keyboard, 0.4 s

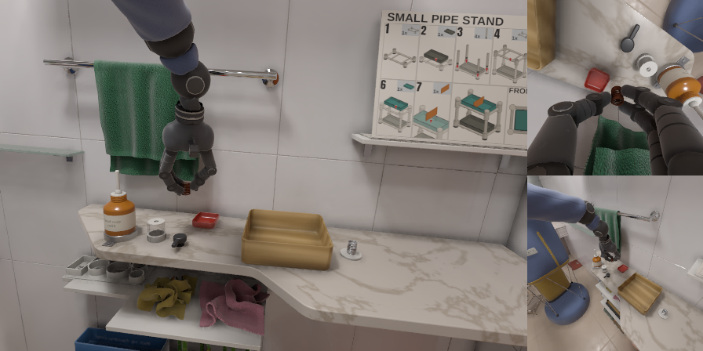R -178 206 680, -12 93 35, -95 0 -32, 13, tips 0 -17 176, 15 19 177, -15 17 178. Camera 345, 2 25 97, 100 -7 0

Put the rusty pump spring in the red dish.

> d36 f40 w44 i2 q17 j1 x13
